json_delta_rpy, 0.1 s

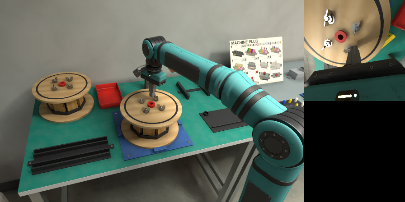R 654 -41 172, 0 0 -100, 98 18 0, 0. Camera 38 474 728, 61 -51 -60, -61 -79 5

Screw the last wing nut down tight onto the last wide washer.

{"arm": {"position": {"x": -3.4, "y": -6.8, "z": 0.6}, "rotation": {"roll": 0.1, "pitch": 0.1, "yaw": 1.1}}}
